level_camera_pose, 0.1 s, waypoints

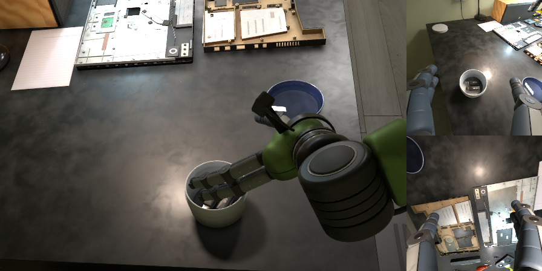R -98 525 875, 0 100 0, -99 0 10, 126, tips 0 -75 146, 12 74 147, -12 74 147. L -10 545 453, -66 58 48, 58 0 81, 126, tips 0 75 145, 12 -74 147, -12 -74 147. Camera 720, -7 74 66, 100 10 0
R475631469500600500401500510126t500500500i500500500m500500500 L497636363434558548558500581126t500500500i500500500m500500500

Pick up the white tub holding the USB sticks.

R475632469500600500401500510126 L497637363434558548559500581126
